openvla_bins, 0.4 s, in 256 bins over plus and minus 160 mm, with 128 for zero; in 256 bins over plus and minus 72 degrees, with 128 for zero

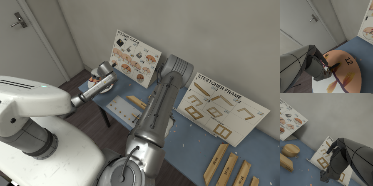R 149 158 876, 33 14 93, 49 -87 -4, 41, tips 12 11 130, 16 90 132, 6 47 80, -11 44 72. L -299 -101 1208, -2 56 83, 84 46 -29, 11, tips 15 -32 134, 16 -70 136, 7 -47 80, -11 -43 72. Base. Camera 1004, -1 -57 -82

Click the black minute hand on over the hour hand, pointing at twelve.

128 128 128 128 128 128 101 128 128 128 128 128 128 128 128 128 128 128 128 133 126 113 129 130 128 26 128 128 128 128 128 128 128 128 128 128 128 128 128 128 128
